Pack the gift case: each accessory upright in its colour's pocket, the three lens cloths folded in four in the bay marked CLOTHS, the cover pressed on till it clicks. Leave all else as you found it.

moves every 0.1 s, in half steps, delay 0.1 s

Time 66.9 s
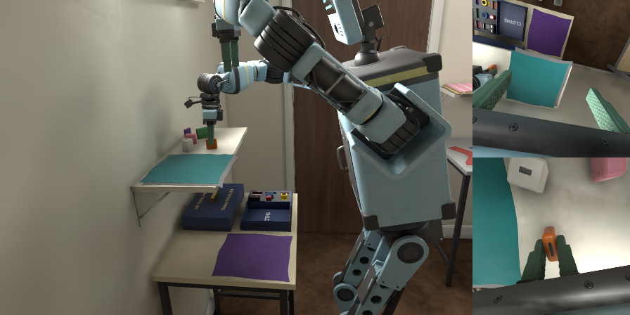C521 R464596560491600500500500600017e531539607 L491525499500600501484500401110e520506438

R500482500
R500470500
R502460500
R504446502
R513436507
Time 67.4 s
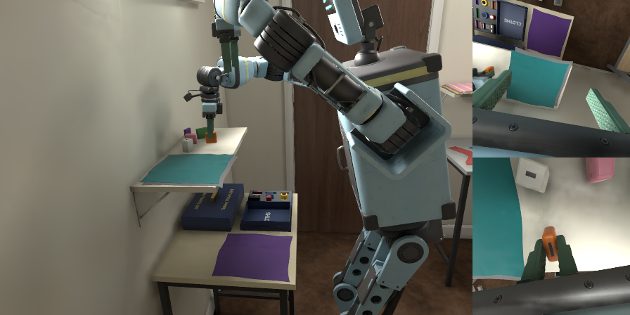C521 R465587560491600500500500600017e532535606 L491525499500600501484501401110e520506438

R540444518500504500500
R567462529500506500500e546466556
R582482540500506500500
R589496541500506500500
R591506541500506498500
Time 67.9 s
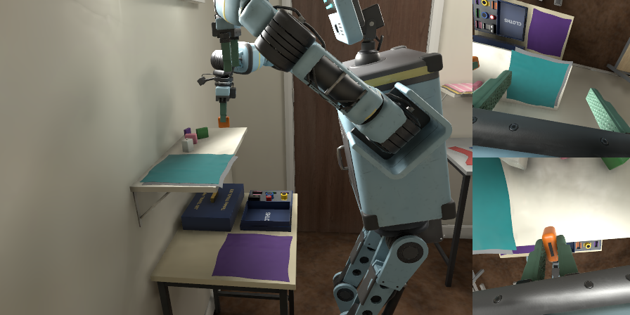C521 R483578569490600500505500600017e544528621 L491525500500600501484501401110e520506437

R588506539500506498500
R590506539500508498500
R590508539502508498500
R590516539502506498500
R586526538500506498500e567514550
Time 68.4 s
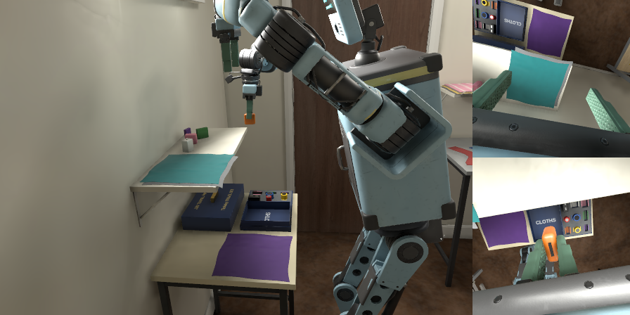C521 R505580578491600502511499599017e557529635 L491525499500600501484501401110e520506437

R580540534500506498500
R573554529500506500500
R563568524500504500500
R552580517500502498500
R537590510500502498500
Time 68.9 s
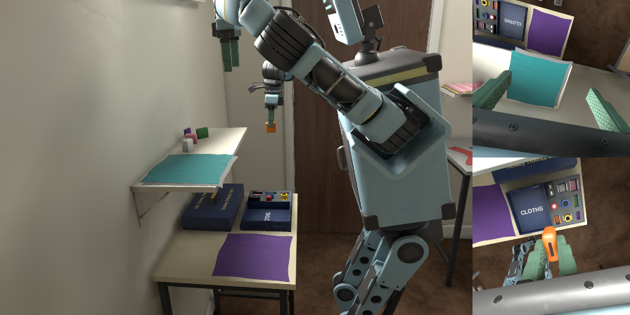C521 R526597587491600502515500599017e575540649 L491525499500600501484501401110e520506437

R525594506
R516594502e501532508
R512594499
R510596497
R510598497
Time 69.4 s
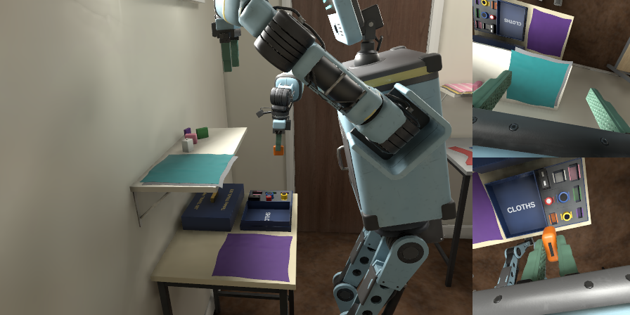C521 R530623587492600502516500599017e574551650 L491525499500600501484501401110e520506438

R510596499e481536496
R510594499e479536494
R510594499e479540492
R508594497
R506588499e487554491
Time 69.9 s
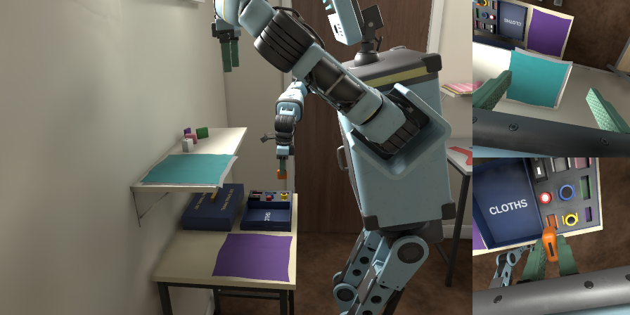C521 R533650587491600502516500599017e568562648 L491525499500600501484500401110e521506438

R504576500e493554493
R502560500
R500546500
R500538500
R500534500
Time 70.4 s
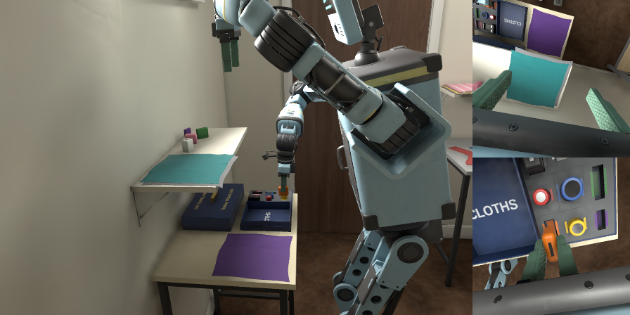C521 R533666587492600502516500599017e566572646 L491525499500600501484500401110e520506438

R500528500
R502520500
R500508500
hold
hold
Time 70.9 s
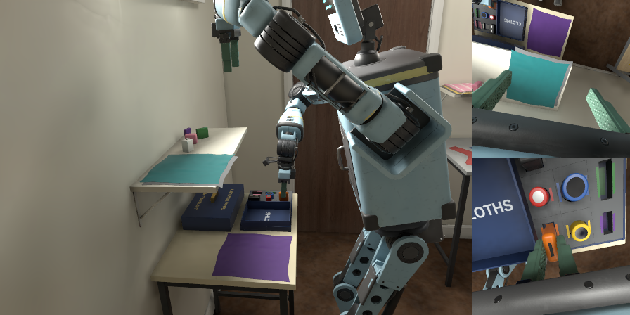C521 R534671587491600502516500599017e565575645 L491525499500600501484501401110e520506438

R498502500
R498506498
R498510498500502500500
R498514498
R498516500
R500516500e489504493
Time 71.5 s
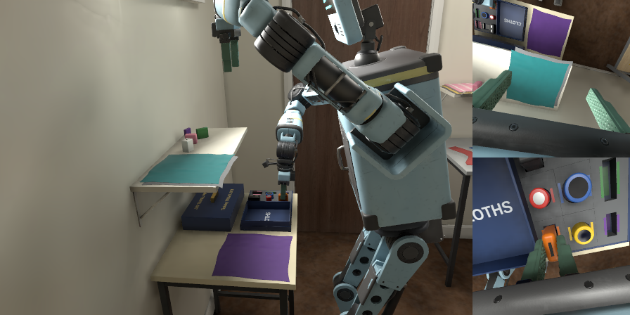C521 R533674587491600502517500599017e564577644 L491525499500600501484501401110e520506438

R500518500
R500522502
R498522502
R496518502
hold
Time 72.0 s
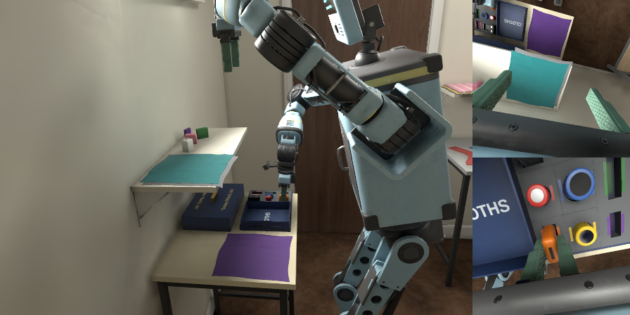C521 R533676587491600502516499599018e563578643 L491525499500600501484501401110e520506438

R498510502
hold
hold
R498504502
R498500502
R498494502500500496500
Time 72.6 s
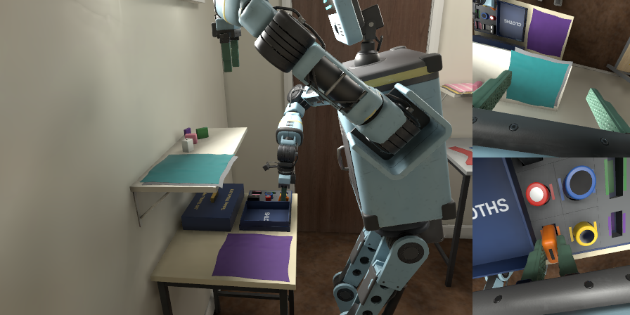C521 R533676587491600502516500599017e563578643 L491525499500600501484501401110e520506438

R498488502499500494500
R498488500499500490500
R500494500499500486500
R500498500497500486500
R500498500497500486500
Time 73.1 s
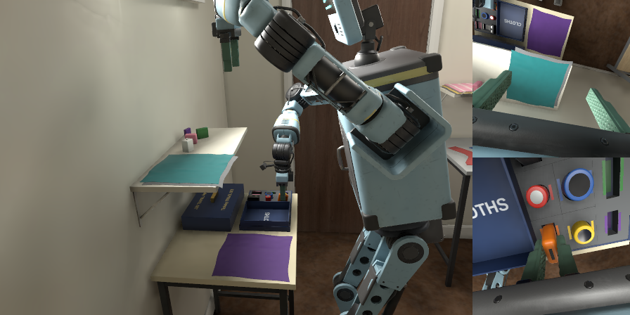C521 R533674587500600501516499599017e561576643 L491525499500600501484501401110e520506438

R500498498496500484500
R500498498498500484500
R500498500499500486500
R500498500497500486500e487492491
R500498500497500488500
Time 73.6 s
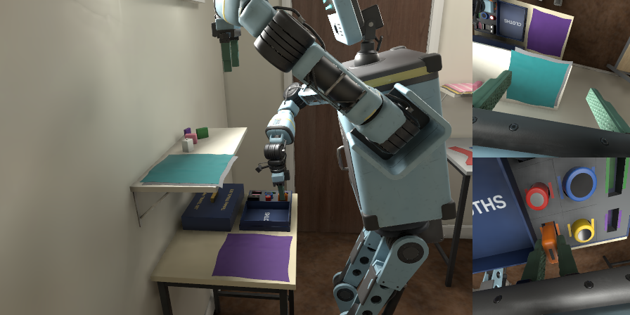C521 R533674587515599498516500599017e558574641 L491525499500600500484500401110e520506438

R500498500497500490500
R502500500499500492500
hold
R498498500500500498500
R500500500
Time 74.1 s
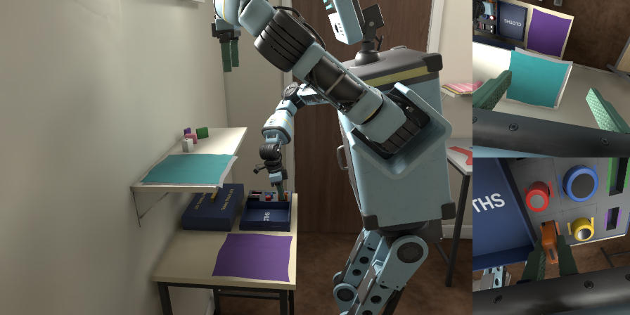C521 R533673587521598497516500599017e556574640 L491525499500600501484500401110e521506437

hold
hold
R500500500500500498500
R502500500499500494500
R502502500497500492500
R502502500497500492500
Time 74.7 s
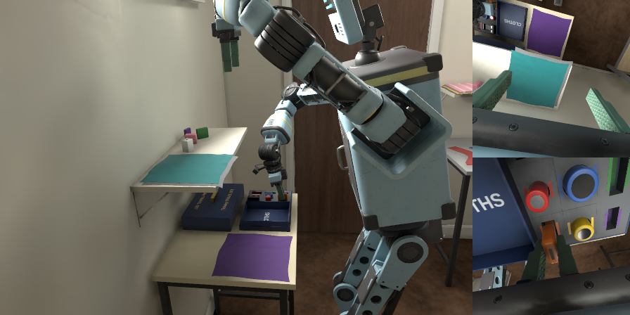C521 R533674587524597496516500599017e555574639 L491525499500600501484500401110e521506437

R500500500499500492500
R500500500499500492500
R500500500497500492500
R500500500497500494500
R500504500
